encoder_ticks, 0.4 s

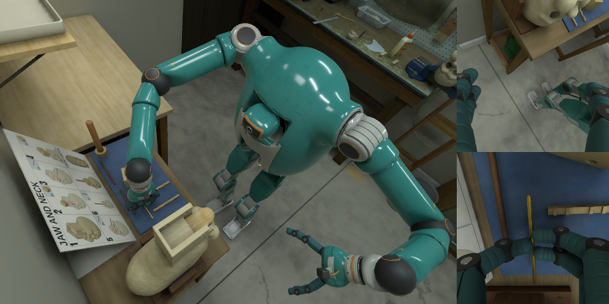R joints 77 32 -78 70 -105 73 55, 530 -95 754, 4 0 -100, -100 -1 -4, 0, tips 0 -9 130, 12 7 131, -12 7 131. L joints -12 68 32 123 -76 81 -99, 317 361 966, 26 -53 -80, -54 -77 33, 126, tips 0 75 145, 12 -74 147, -12 -74 147. Torso joints 474. Base. Camera 639 260 1620, -49 -34 -80, -75 63 20
2922,2411,1164,2844,852,2874,2673,0,0,-9,130,12,7,131,-12,7,131,1913,2824,2413,3452,1180,2972,920,126,0,75,145,12,-74,147,-12,-74,147,474,0,0,2048

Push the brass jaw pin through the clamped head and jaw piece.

2941,2455,1166,2938,828,2886,2734,0,0,-1,125,12,0,127,-12,1,128,1913,2823,2414,3453,1180,2972,920,126,0,75,145,12,-74,147,-12,-74,147,474,0,0,2048
